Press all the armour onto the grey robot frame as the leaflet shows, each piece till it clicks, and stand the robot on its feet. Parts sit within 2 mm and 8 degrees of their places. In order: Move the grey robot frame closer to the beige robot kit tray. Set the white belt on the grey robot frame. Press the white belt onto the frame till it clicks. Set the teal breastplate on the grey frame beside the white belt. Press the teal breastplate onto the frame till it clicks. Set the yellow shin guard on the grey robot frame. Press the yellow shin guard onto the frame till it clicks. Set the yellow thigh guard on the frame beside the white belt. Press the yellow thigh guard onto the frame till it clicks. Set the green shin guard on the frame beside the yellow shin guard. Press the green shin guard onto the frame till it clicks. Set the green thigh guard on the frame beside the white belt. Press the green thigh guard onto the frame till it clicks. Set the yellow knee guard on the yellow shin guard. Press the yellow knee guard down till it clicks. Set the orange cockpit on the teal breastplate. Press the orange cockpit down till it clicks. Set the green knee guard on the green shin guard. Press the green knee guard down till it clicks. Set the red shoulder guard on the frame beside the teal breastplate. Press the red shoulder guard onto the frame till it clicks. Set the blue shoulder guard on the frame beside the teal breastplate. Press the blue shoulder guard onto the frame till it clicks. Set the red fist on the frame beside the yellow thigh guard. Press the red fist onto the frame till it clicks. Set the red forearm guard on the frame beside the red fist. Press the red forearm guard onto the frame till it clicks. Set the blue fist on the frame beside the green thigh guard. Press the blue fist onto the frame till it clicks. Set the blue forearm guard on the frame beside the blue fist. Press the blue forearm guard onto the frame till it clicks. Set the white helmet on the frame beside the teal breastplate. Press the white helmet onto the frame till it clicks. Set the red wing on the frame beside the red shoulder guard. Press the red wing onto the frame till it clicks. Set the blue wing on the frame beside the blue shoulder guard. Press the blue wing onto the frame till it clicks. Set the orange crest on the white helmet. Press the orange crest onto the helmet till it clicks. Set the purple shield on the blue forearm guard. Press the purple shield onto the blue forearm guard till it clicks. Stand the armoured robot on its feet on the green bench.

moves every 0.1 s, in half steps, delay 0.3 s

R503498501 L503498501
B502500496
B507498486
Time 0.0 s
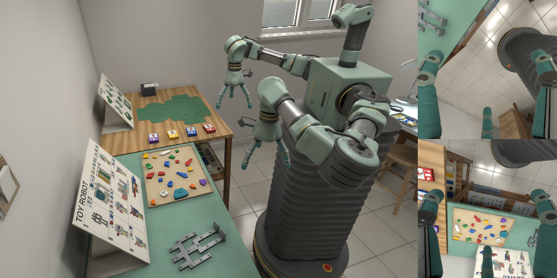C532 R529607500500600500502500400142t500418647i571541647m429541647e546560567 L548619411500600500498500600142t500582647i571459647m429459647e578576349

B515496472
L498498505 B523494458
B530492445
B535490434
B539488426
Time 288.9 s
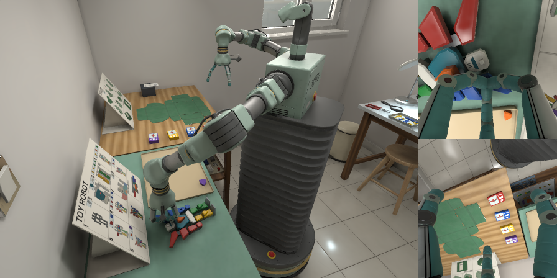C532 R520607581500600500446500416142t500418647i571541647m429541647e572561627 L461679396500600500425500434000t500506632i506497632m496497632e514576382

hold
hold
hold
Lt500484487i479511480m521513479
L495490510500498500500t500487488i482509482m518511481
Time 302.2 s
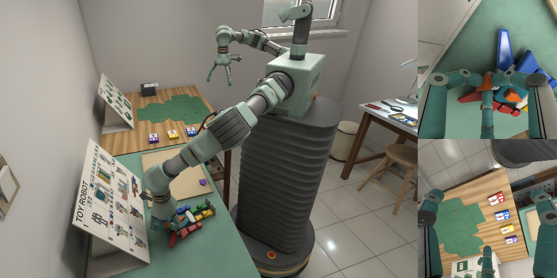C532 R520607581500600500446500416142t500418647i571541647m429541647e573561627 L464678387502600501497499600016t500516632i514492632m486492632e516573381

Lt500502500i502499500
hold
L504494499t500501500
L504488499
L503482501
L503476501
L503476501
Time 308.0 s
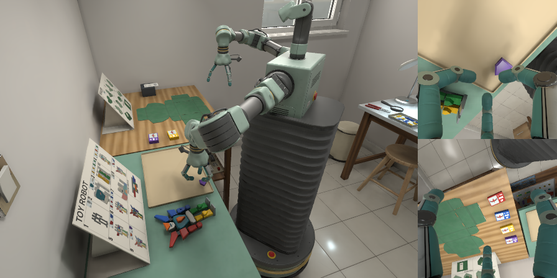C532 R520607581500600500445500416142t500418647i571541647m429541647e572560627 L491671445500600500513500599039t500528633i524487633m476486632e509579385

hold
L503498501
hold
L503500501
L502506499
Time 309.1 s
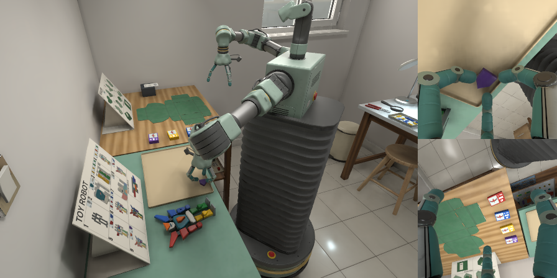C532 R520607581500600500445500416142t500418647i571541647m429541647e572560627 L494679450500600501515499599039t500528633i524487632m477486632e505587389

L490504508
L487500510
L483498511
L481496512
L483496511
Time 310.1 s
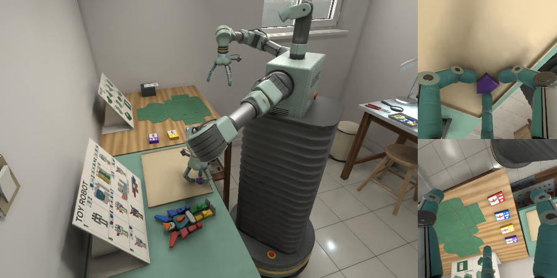C532 R520607581500600500445500416142t500418647i571541647m429541647e572560627 L489682453500600500515499599039t500528633i524487632m477486632e502591391

L504464499
L503470501
L504480500
hold
hold
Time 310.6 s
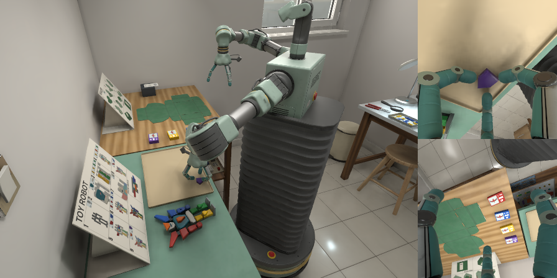C532 R520607581500600500446500416142t500418647i571541647m429541647e572560627 L489678453500600501515499599039t500528633i524487632m477486632e503589390

hold
L505498496498498501500
L506498493
L508498493
hold
hold
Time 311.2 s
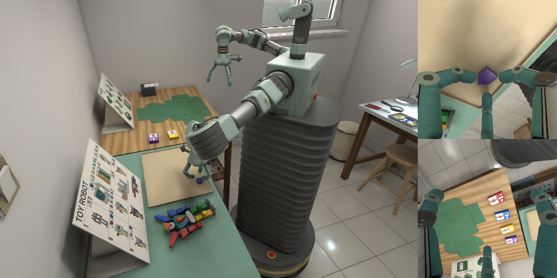C532 R520607581500600500445500416142t500418647i571541647m429541647e572560627 L490677453500600500515500599039t500528633i524487633m477486632e503588390

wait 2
L502510499
L502522499
L502532499
L503532501
L503526501
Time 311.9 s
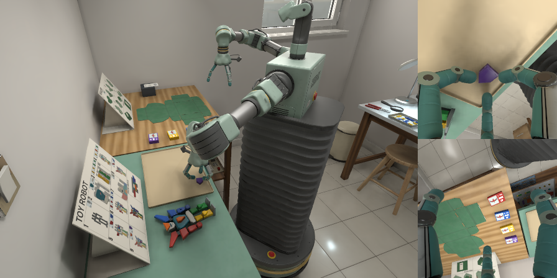C532 R520607581500600500446500416142t500418647i571541647m429541647e572560627 L490677452500600500514500599039t500528633i524487633m477486632e504587390

L503518501
L504510500
hold
hold
hold
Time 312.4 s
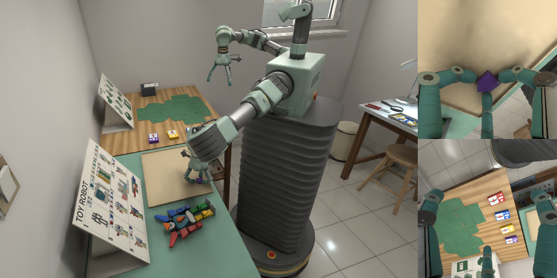C532 R520607581500600500445500416142t500418647i571541647m429541647e572560627 L490682452500600500514500599039t500528633i524487632m477486632e503591391

Lt500495500i496502500m504503500
hold
hold
Lt500497500i496502500m504502500
Lt500497500i496502500m504502500
Lt500502500i499501500m499500500
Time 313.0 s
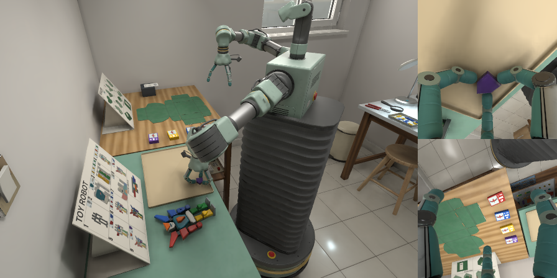C532 R520607581500600500445500416142t500418647i571541647m429541647e572560627 L490683452500600500514500599033t500524632i522487632m479488632e503591391

Lt500500499i498501499m502501499
L502500499t500499498i496502497m504503497
L502496499i496502498
L502492499t500497499m505503498
L502484499
L503474501
L503472501
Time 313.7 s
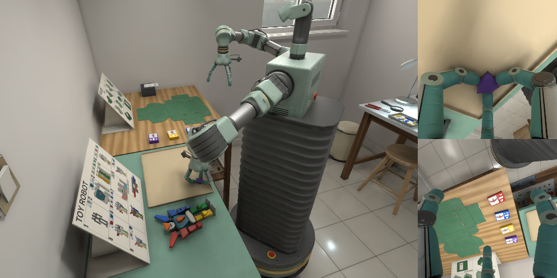C532 R520607581500600500446500416142t500418647i571541647m429541647e572560627 L490684451500600500514500599028t500523631i519489632m481490632e503591391

L503478501
hold
hold
hold
hold
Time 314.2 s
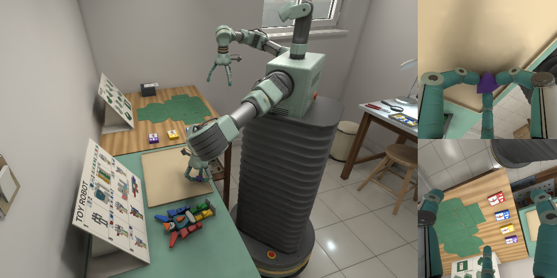C532 R520607581500600500446500416142t500418647i571541647m429541647e572560627 L490680452500600500514500599028t500523632i519489632m481490632e503589390

L502486499
L501474497501496502500
L498460490501480502500
L495454481501460502500
L489452466500440500500
L485454450500428500500
L480462437500420500500e540452469
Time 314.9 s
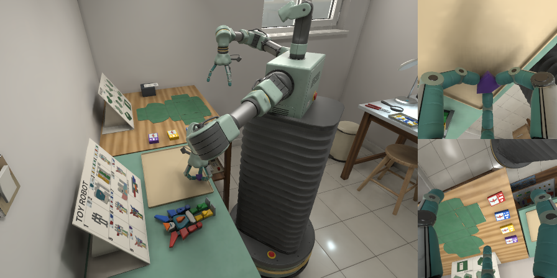C532 R520607581500600500445500416142t500418647i571541647m429541647e572560627 L490677451500600500512500599028t500523632i519489632m481490632e504587389

L477470430500414500500
L475480426500410500500
L473484425501404502500
L472490423501402502500
L472494423499398503500e530478484
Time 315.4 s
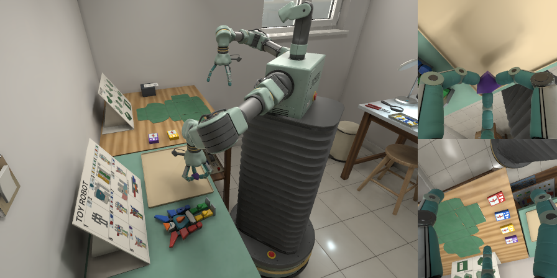C532 R520607581500600500445500416142t500418647i571541647m429541647e572561627 L487670443500600500472500596028t500523632i519489632m481490632e510578384

L472498423498400501500
L472500423498402501500
L474506422500406500500
L475510424500410500500
L474514428499416503500
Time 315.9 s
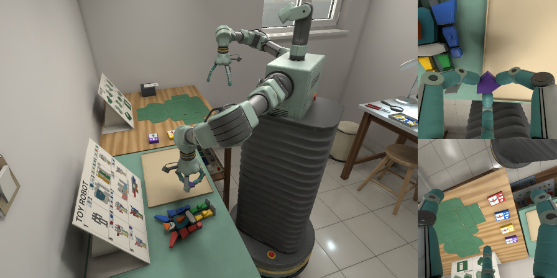C532 R520607581500600500446500416142t500418647i571541647m429541647e572561627 L481668427499600499415500553028t500523632i519489632m481490632e518571380

L477518436499422503500
L481524447498432501500
L487528462498446501500
L493528477498464501500
L497524488
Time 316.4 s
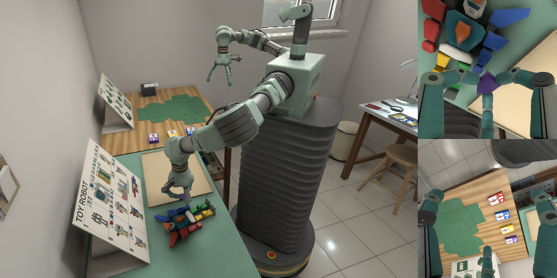C532 R520607581500600500445500416142t500418647i571541647m429541647e572561627 L476670414500600499400500501028t500523632i519489632m481490632e521569378

L502516493
hold
hold
hold
hold
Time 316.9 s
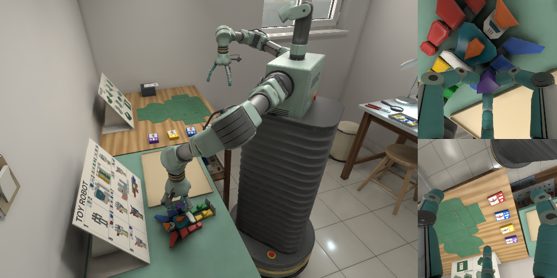C532 R520607581500600500446500416142t500418647i571541647m429541647e573561627 L473676407500600498404499471028t500523632i519489632m481490632e519571379

L503500503503500501500
L503504503505500502500
L503506503
L503506501
L503506501
L503506501
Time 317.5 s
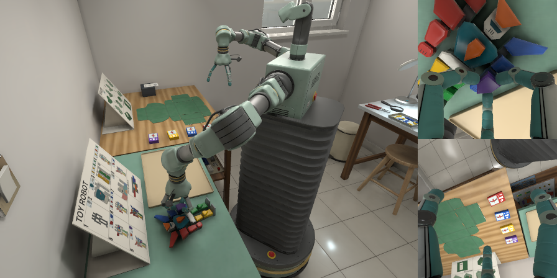C532 R520607581500600500445500416142t500418647i571541647m429541647e573561627 L473677407499600499404499471028t500523632i519489632m481490632e519571379

hold
hold
hold
hold
Lt500499500i498501500m502502499
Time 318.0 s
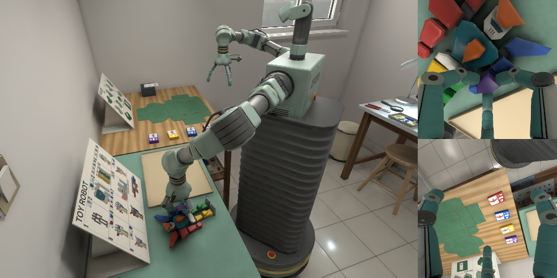C532 R520607581500600500446500416142t500418647i571541647m429541647e572561627 L474679407499600500404499470028t500523632i519489632m481490632e519572379

Lt500499500i499500500m501500500
Lt500502500i501499500m499499500
Lt500503500i502499500m497498500
Lt500504500i503498500
hold
Lt500501500m498499500
L502498499i501499500
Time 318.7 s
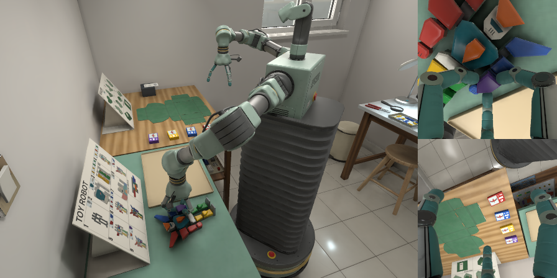C532 R520607581500600500446500416142t500418647i571541647m429541647e572561627 L474679407499600500404499470031t500524632i521489632m480489632e519572379

L502494499
L502490499m499499500
L503482501
L504476500
L504478500
L504484500
